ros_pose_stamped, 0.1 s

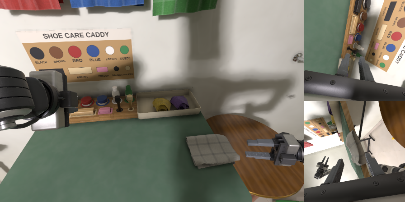R 380 -423 805, 41 88 -26, -11 -23 -97, 56. L 464 140 1027, 76 -3 -64, 64 -3 77, 24. Base. Head -10 37. Camera 126 -15 1265, 79 -14 -60, -17 -98 0
right_pose: {position: {x: 0.3799, y: -0.4228, z: 0.8049}, orientation: {x: -0.774, y: 0.170, z: -0.131, w: 0.595}}
right_gripper: {position: 0.0565}
left_pose: {position: {x: 0.4641, y: 0.1403, z: 1.0266}, orientation: {x: 0.654, y: 0.627, z: 0.292, w: 0.304}}
left_gripper: {position: 0.0243}
base: {forward: 0.0000, left: 0.0000, turn_left: 0.000}
head: {pan: -0.174, tilt: 0.646}

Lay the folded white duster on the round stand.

right_pose: {position: {x: 0.3801, y: -0.4218, z: 0.8039}, orientation: {x: -0.775, y: 0.171, z: -0.131, w: 0.595}}
right_gripper: {position: 0.0765}
left_pose: {position: {x: 0.4640, y: 0.1401, z: 1.0266}, orientation: {x: 0.655, y: 0.627, z: 0.293, w: 0.304}}
base: {forward: 0.0000, left: 0.0002, turn_left: 0.001}
